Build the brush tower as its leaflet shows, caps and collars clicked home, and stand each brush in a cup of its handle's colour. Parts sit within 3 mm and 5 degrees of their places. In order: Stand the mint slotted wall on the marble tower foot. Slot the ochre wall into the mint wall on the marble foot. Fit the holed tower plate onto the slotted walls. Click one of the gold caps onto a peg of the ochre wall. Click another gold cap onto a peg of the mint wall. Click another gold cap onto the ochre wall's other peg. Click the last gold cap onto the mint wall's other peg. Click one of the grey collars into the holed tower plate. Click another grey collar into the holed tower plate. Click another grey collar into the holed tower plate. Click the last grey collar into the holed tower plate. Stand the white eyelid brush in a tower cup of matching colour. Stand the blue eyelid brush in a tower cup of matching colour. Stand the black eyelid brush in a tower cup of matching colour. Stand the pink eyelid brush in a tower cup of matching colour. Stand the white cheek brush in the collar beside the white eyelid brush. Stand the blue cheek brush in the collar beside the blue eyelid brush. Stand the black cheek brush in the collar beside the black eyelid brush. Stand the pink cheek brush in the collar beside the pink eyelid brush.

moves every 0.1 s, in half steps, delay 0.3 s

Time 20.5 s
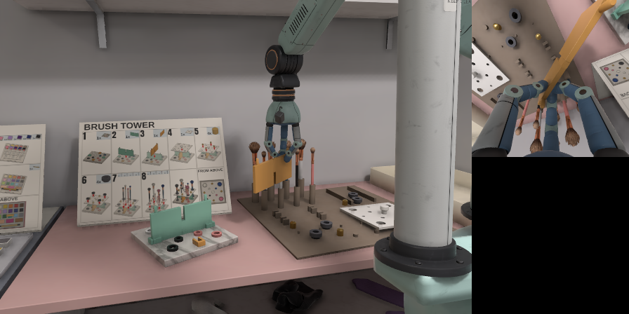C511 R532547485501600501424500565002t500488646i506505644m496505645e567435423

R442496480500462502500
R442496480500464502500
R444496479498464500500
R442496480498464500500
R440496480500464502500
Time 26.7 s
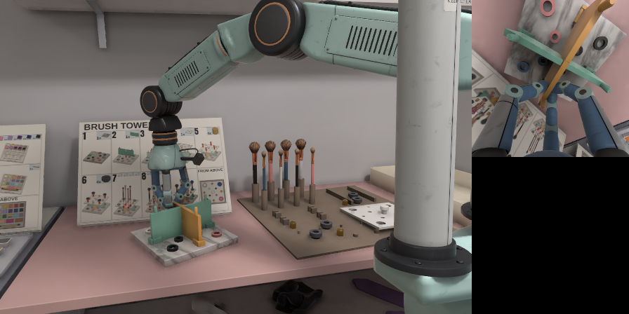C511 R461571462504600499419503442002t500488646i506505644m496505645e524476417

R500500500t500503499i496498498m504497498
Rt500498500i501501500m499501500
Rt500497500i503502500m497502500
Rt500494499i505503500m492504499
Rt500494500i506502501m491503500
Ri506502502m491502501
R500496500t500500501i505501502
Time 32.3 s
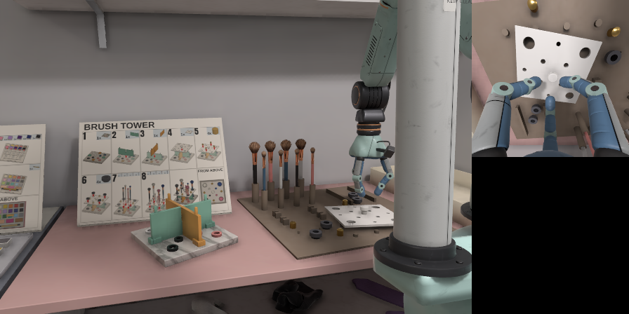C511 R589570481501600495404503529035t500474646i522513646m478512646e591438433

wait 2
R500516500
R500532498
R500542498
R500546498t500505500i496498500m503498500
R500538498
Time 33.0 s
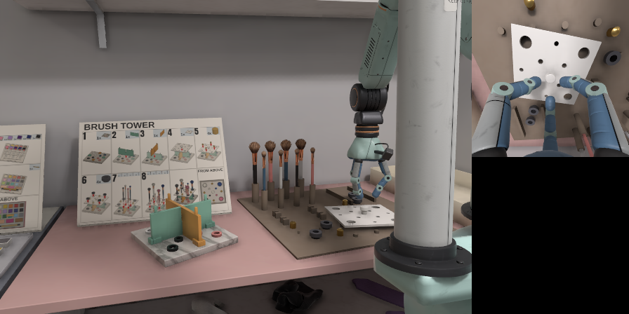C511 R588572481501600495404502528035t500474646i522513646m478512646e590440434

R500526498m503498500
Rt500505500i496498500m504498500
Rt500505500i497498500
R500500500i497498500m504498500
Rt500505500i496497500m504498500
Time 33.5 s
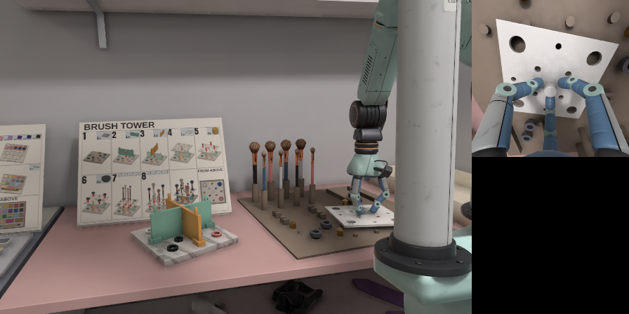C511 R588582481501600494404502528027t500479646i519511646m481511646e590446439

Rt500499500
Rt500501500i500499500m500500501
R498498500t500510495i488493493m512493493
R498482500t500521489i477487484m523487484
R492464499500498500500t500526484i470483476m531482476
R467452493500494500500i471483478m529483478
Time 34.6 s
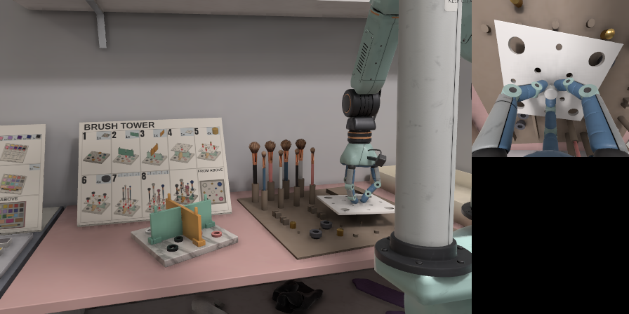C511 R581573479501600495403502524013t500487645i513508645m487508645e586440433

R396474474500480502500
R396476472502478502500
R394476474502480502500
R396476474502480502500
R396478476502478502500
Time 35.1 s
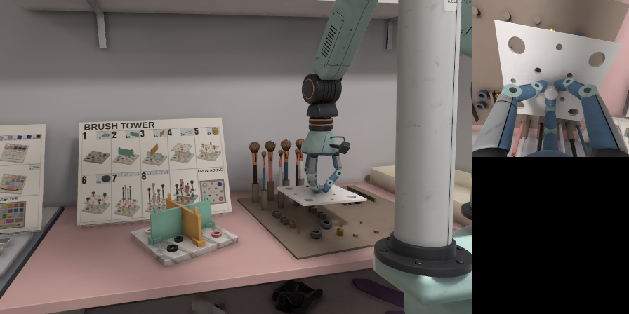C511 R553565473501600497400501507013t500487645i513508645m487508645e573435425

R393476480502480502500
R395478484500482500500m528482478
R396478490500482500500
R409480503502484502500
R424484519502486502500
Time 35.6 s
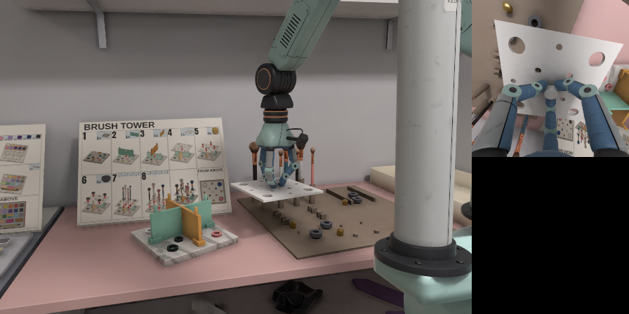C511 R524558466500600499401500487013t500487645i513508645m487508645e560434418

R444492539500490502500
R461500548500492502500
R478508540
R488512521502498502500
R497510508502498500500
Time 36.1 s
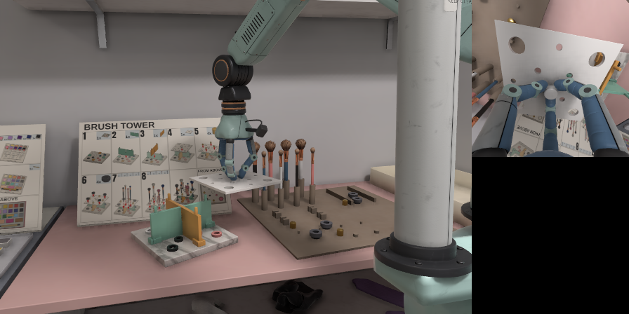C511 R500554469501600500404501473013t500487645i513508645m487508645e549442418

R500502502
hold
hold
hold
hold
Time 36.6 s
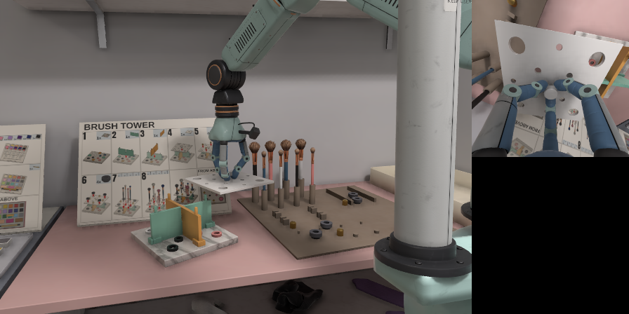C511 R497556475501600500405501470013t500487645i513508645m487508645e547448422

hold
R485498489
R468498473
R448500455
R431500441502500498500i472485479m527481478
R422500434
R424500436
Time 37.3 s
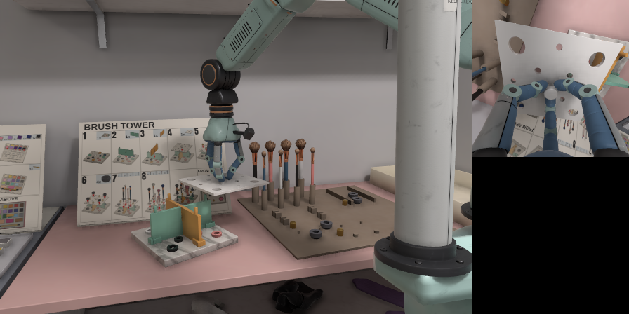C511 R492556471501600500404501471013t500487645i513508645m487508645e545448420

R435500446500502500500
R448506455
R468514473502500500500
R487518489
R496512498
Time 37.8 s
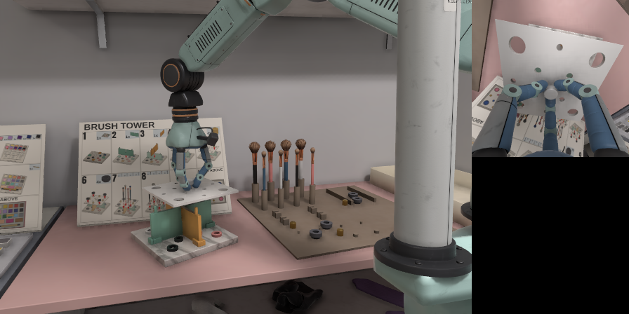C511 R473556455502600502404502471013t500487645i513508645m487508645e535451412

R500502500
hold
hold
hold
hold
hold
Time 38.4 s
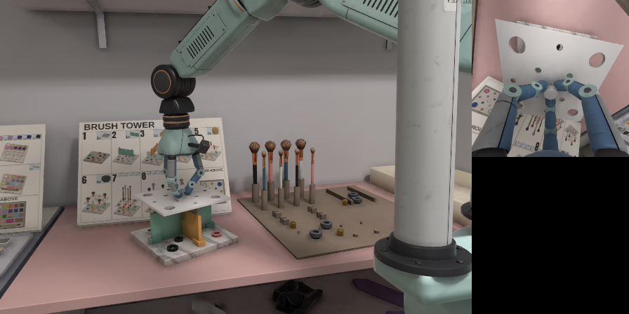C511 R470559453502600502404502471013t500487645i513508645m487508645e532453411

R500500500
R500502500498498500500
R500506500
R500510500
R500510500
R500510500
R500510500
R500510500
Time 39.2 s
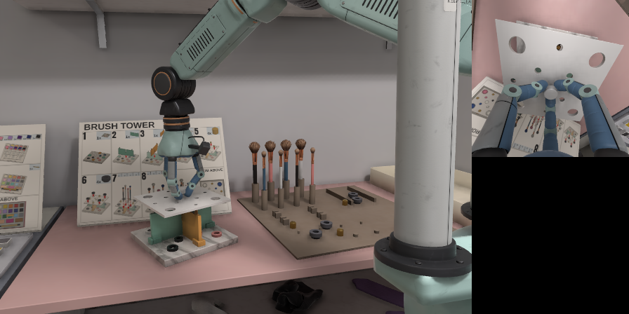C511 R470561453502600502405502470013t500487645i513508645m487508645e531454411

R500510500
R500510500
R500508500
hold
hold
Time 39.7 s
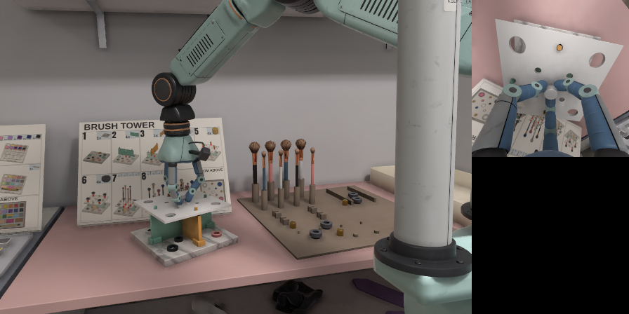C511 R470564453502600502405502470013t500487645i513508645m487508645e530456412

R500502500t500512494i485492492m515489491
R500500500t500501500i499500500m501500500
Rt500498500i502501500m498501500
R500500500t500496500i503502500m497502500
Rt500493500i505503500m495503500
Rt500492501i506503501m494503501
Ri507503501m494503501
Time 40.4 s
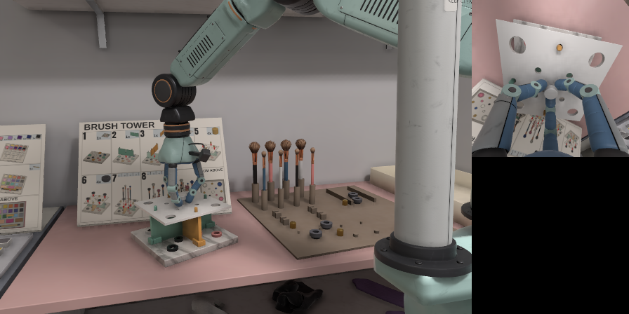C511 R470564453502600502405502470016t500485646i514509646m486509646e530456412

R500498500t500496500i506503501m494503501
R500482500t500497500i506502501m495502501
R502464500t500499500i502501501m498501501
R518456500500504500500t500507498i492495497m509495497
R540464500500508500500t500503500i496498500m504498500
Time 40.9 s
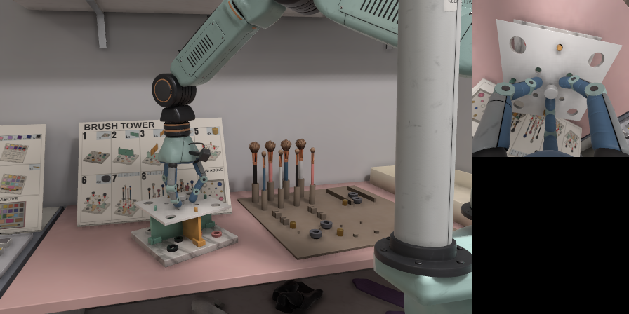C511 R470564453502600502405502470034t500476646i522513646m478513646e530456412

R568476501500514500500t500506498i492496497m508495497
R592490501500520500500t500514494i482490491m517490491
R606500502498524500500t500503499i496498498m505497498
R608508502498526500500t500495503i505503503m494503503
R608514502498526498500
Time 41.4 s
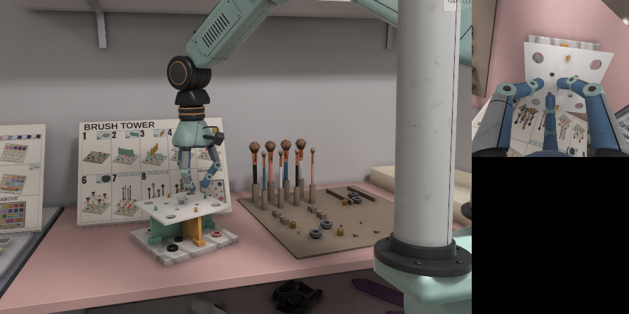C511 R481555453501600502402502478022t500481645i517510645m484509645e537446410

R608516502498528498500m492505504
R608516502498530500500
R608516502498532500500t500499500
R610516501498532498500
R610518501498532498500
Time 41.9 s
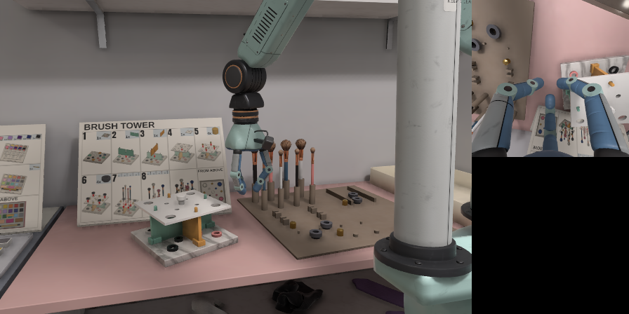C511 R511558453501600500400501504026t500479647i518510646m481510646e553434411

R606518502498532500500
R608516502498534500500
R610516501498532498500
R610516501498532498500
R608518502498532498500
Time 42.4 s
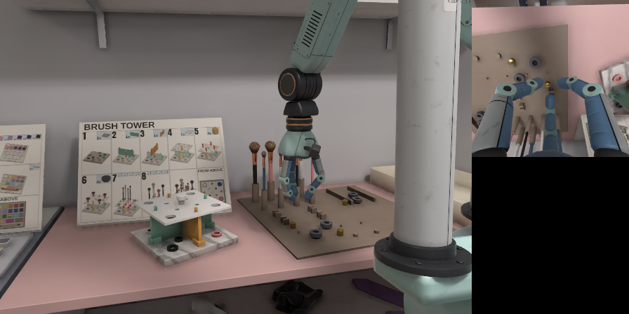C511 R541563453500600498406501534027t500478647i518511646m481511647e566428414

R608518502498530498500
R610518501498528498500
R608518500498526498500
R608520500498524498500
R600520502498522496500
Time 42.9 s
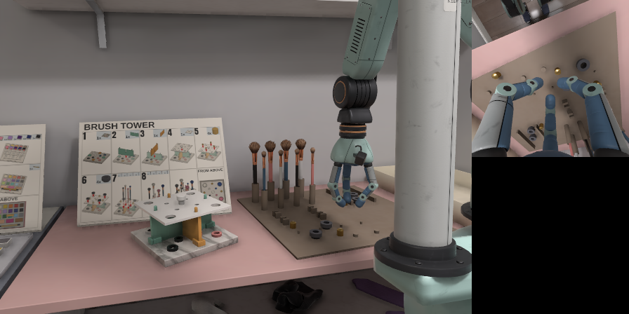C511 R572567453499600496420502560027t500478647i519511646m481511647e581427419

R588520502500518496500
R572520501500514498500
R548518499500508498500
R526514501500504498500
R510510499
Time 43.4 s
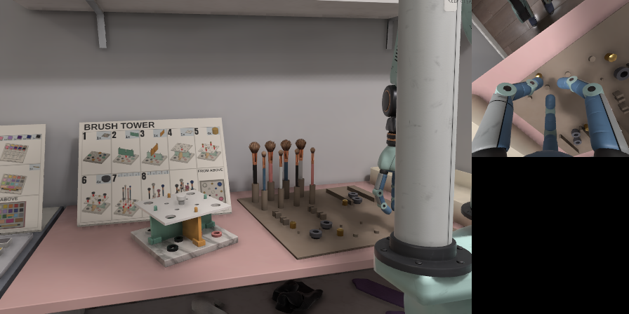C511 R598573453499600495435503576027t500478647i519511646m481511647e595429424

hold
hold
hold
hold
R500512498
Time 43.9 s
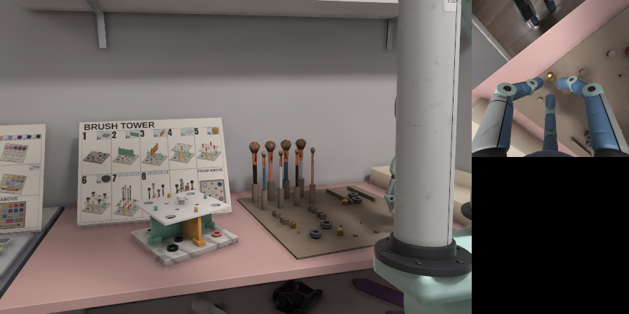C511 R604576453500600495437504577027t500478647i519511646m481511647e600432427

R498524496
R498532496
R498534496
R500528496
R500518498
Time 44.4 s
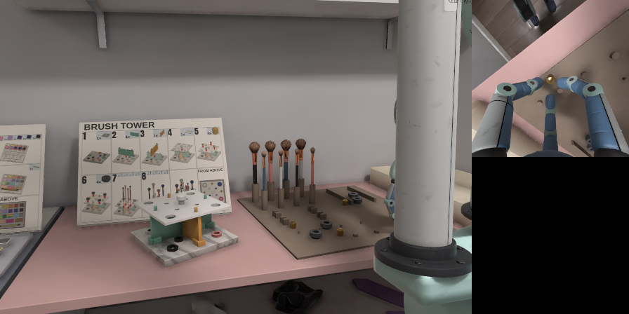C511 R603579452500600495437504577027t500478647i519511646m481511647e600434428

R500510498
hold
R500500500
Rt500505500i497498500m504497500
hold
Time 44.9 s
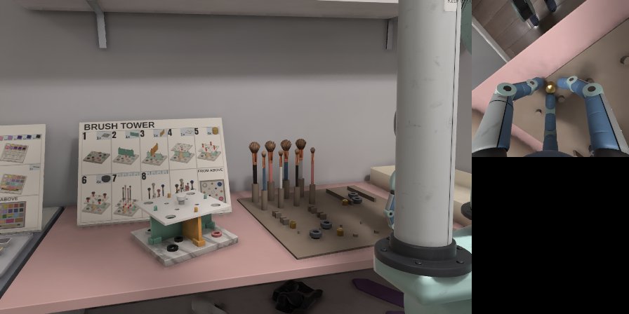C511 R603585451500600495437504577027t500478647i519511646m481511647e600438433

Rt500505500i496498500m504497500
Rt500505500i496498500m505498500
Rt500505500i496498500m505498500
Rt500505500i496498500m505498500
Rt500501500i496498500m501499500
Rt500504498i496497498m505497497
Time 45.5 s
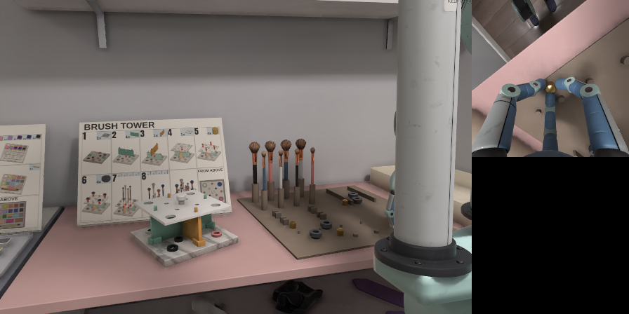C511 R603585451500600495437504577017t500484647i515509646m485508647e600438433

Rt500508495i491494494m510494493
Rt500510495i489493493m513493493
Rt500507496i491495495m510494495
hold
hold
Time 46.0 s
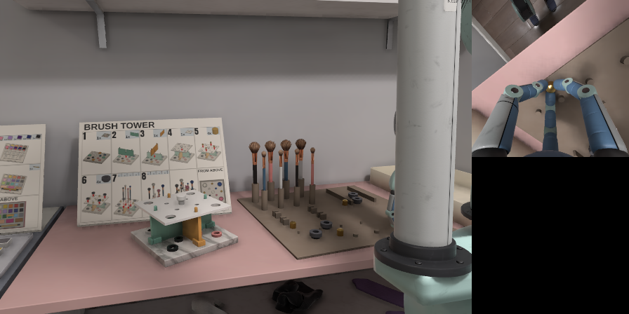C511 R603585451500600495437504577011t500487646i513507646m488507646e600438433

hold
R496486502
R486470503500498500500
R461468504500494500500
R435472508500490500500
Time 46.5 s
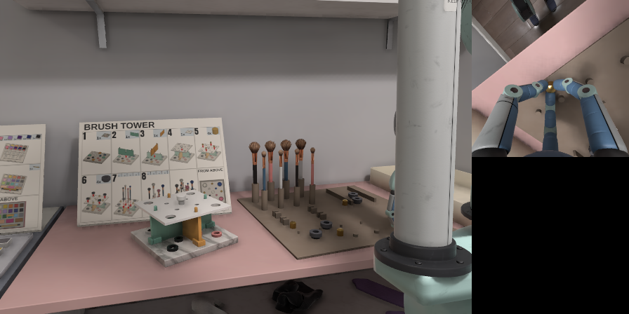C511 R603584451500600495437504577011t500487646i513507646m488507647e600438433

R413474510500486500500
R401474511500484502500
R399476508500482502500t500508497i490495495m511494494
R397476508500480502500t500509496i488495494m512493493
R395478510500478502500t500510495i487494493m514492492
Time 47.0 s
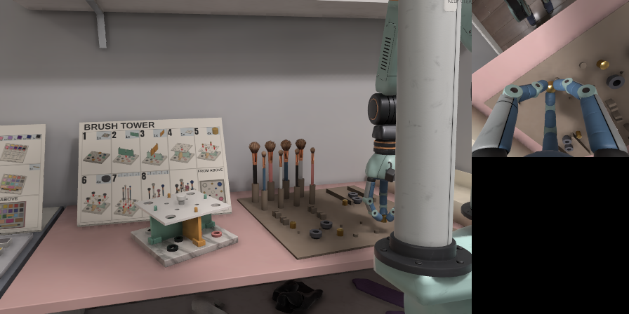C511 R587576454501600495430504571011t500487646i513507646m488507647e591433427

R395480510500478502500
R395480508500478502500
R397480508500476502500
R397478510500476502500
R397478510502476502500
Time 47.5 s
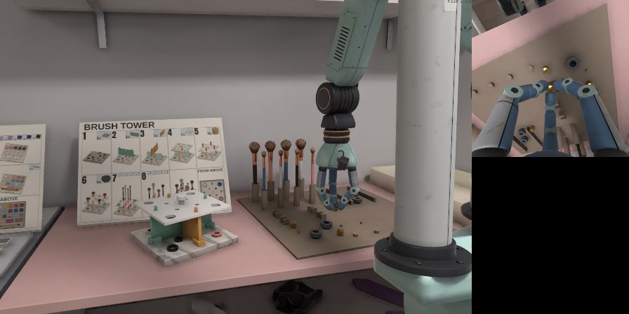C511 R558570456501600496417504556011t500488646i512507646m488507647e575431422

R397480508502476502500
R397480508500474502500
R397478510500474502500
R395478510500476502500
R395480510500476502500
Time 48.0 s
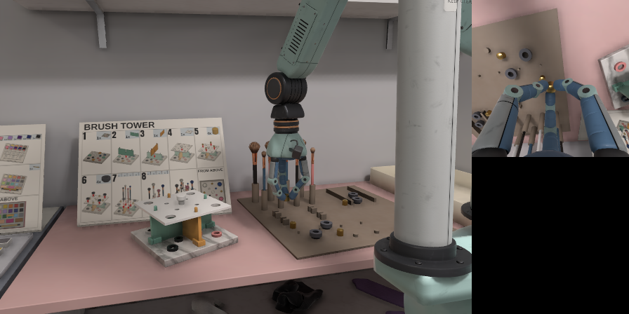C511 R530564459502600497407503536011t500488646i512507646m488507647e562433418

R397480508500476502500
R397480508502478500500
R397480510502478500500
R399482510500478502500
R397482508500480502500
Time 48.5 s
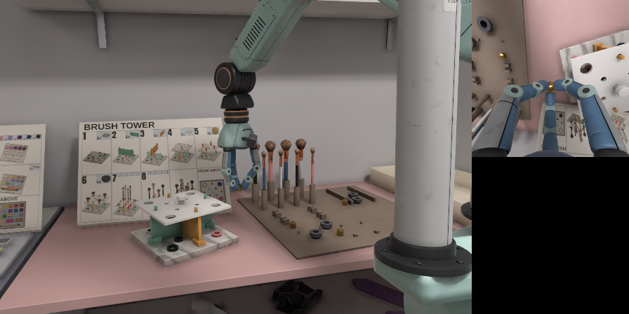C511 R501558462502600497401503513011t500488646i512507646m488507647e549441417

R399486508500482502500
R403492509500484502500
R415500508502488502500
R433510506502492502500
R461518504500494502500
